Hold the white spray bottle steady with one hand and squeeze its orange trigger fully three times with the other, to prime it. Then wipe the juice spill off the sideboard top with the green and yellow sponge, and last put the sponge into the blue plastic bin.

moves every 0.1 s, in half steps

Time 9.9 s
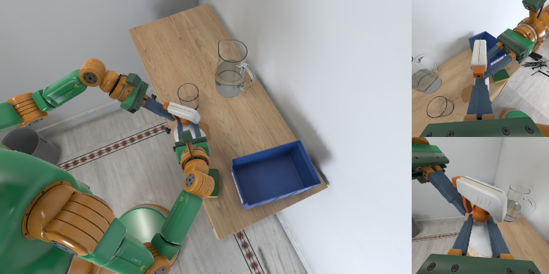C566 R479657335481540590598500520031e462644239 L471654333574565483477500403000e380629326

L521498488
hold
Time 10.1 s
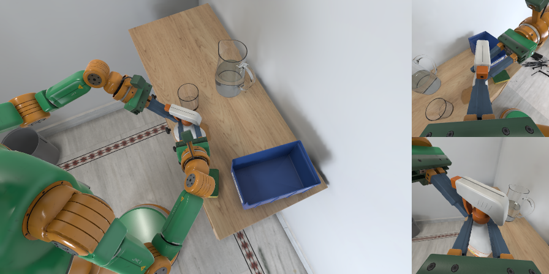C566 R479657335482540590598500520031e462644239 L473654332573566483477500403000e382628326

L508494493
hold
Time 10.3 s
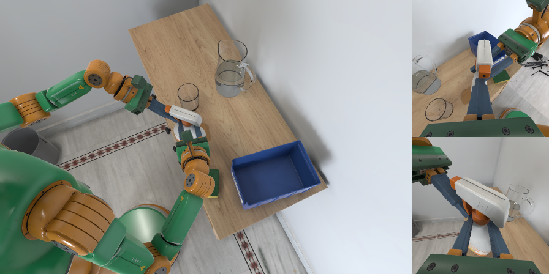C566 R479657335482541590598500520031e462644239 L473654333573566483477500403000e382628326

hold
L488488499
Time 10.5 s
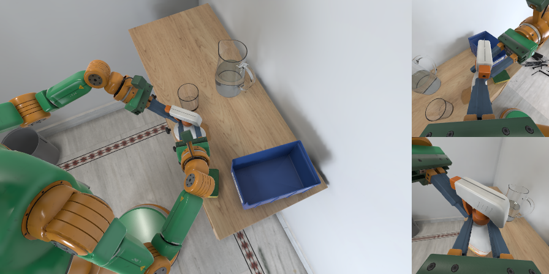C566 R479657335482541590598500520031e462644239 L473654332573566483477500403000e382628326

L471484506
L460482510
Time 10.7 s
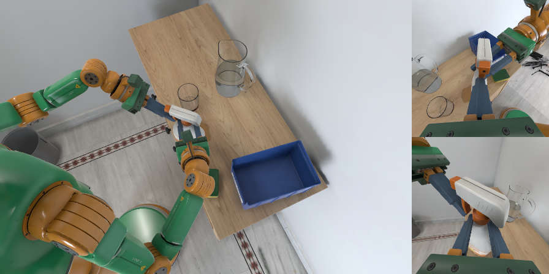C566 R479656335481540590598501521030e462644239 L470653333573566483477500403000e379629327

L458484509
L471488506
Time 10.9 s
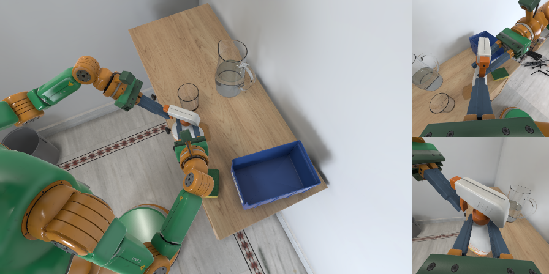C566 R478657335481541589598500521031e462644239 L465652335574565483477500403000e375629328

L488498499
L510502493
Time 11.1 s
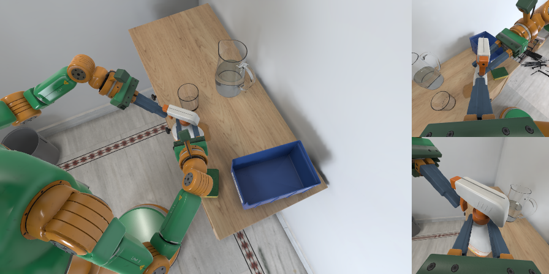C566 R477657335481541589598500521031e462644239 L464652335574564483477500403000e374630328

L527502487
L532502486
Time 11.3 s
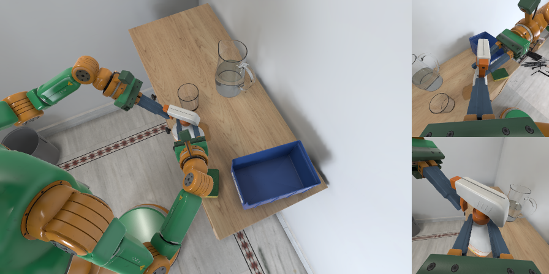C566 R478657335481541589598500521031e462644239 L467652334574565482477500403000e377629327

L532500486
L525500486
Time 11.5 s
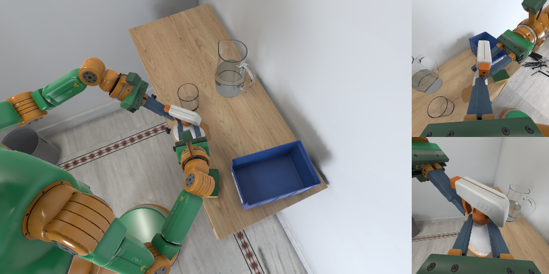C566 R479657335481540589598500521031e462644239 L471653333574565483477500403000e380628327

L519498487
R487498501
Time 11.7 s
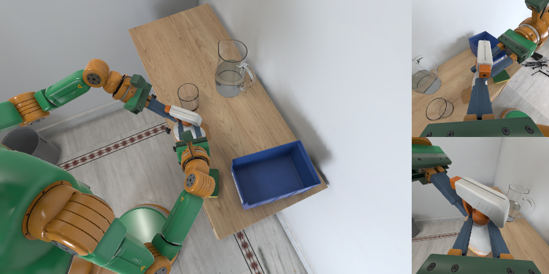C566 R479657335481540590598500520031e462643239 L472654333573566483477500403000e381628326

L506492492
L488488499
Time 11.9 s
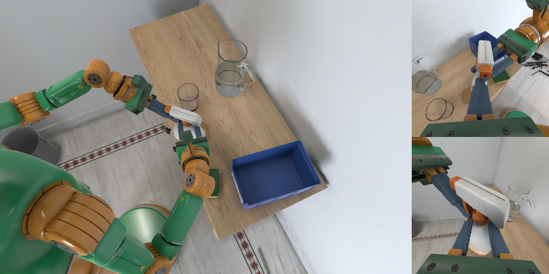C566 R479657335481540590598500520031e462643239 L473654333573566483477500403000e381628326

L472486504
L461486509
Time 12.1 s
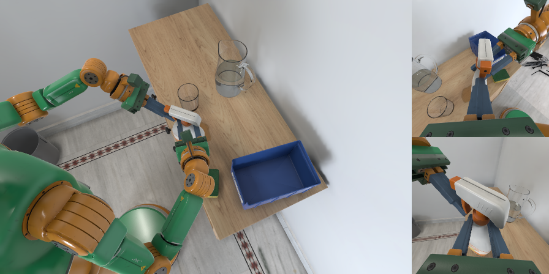C566 R478656335481540590598501521030e462644239 L470653334573566483477500403000e379628327

L458486509
L472490504
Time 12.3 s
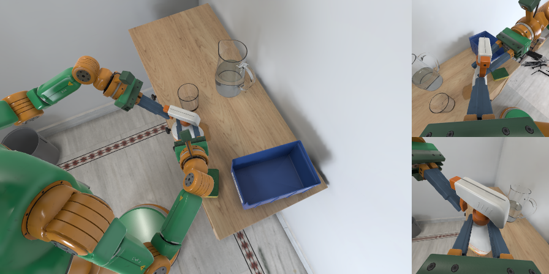C566 R478657335481541589598500521031e462644239 L465652335574565483477500403000e375629328

hold
L510500493
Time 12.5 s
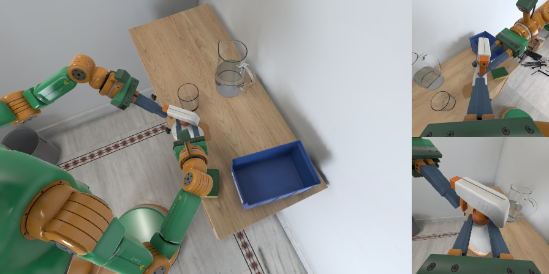C566 R477657335481541589598500521030e462644239 L464652335574565483477500403000e374629328

L527502487
L532502486
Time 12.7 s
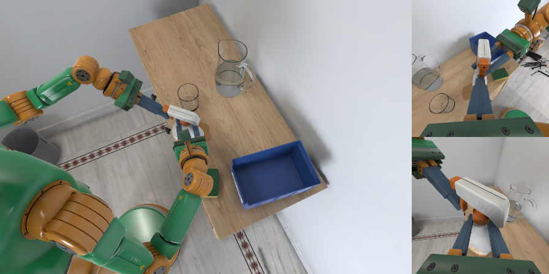C566 R478657335481541589598500521030e462644239 L467652334574565483477500403000e377629328

L531502485
L525500486
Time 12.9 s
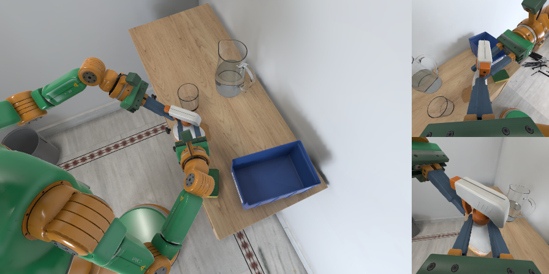C566 R479657335481540589598500521030e462644239 L471653333574565483477500403000e380628327

L519496487
L512494491
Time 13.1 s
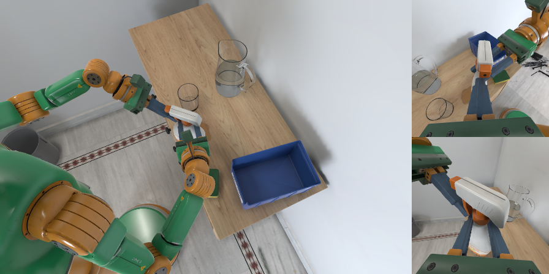C566 R479656335481540590598501520030e462643239 L472654333573566483477500403000e381627327

hold
hold
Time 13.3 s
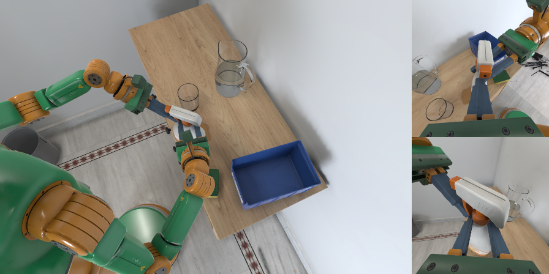C566 R479657335481540590598500520030e462643239 L473654333573566483477500403000e381627327

L490490497e496506495
L473486503
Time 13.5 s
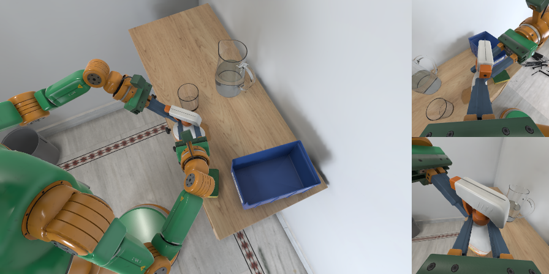C566 R479656335481540590598501521030e462643239 L472654333573566483477500403000e381628326

L460484508
L450480511
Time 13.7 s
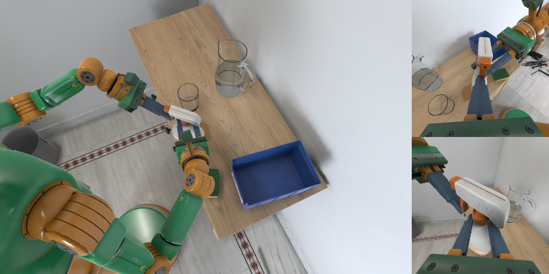C566 R478656335480540590598501521030e462643239 L467653334574566483477500403000e377629327

L438464514
R498496499 L427452516
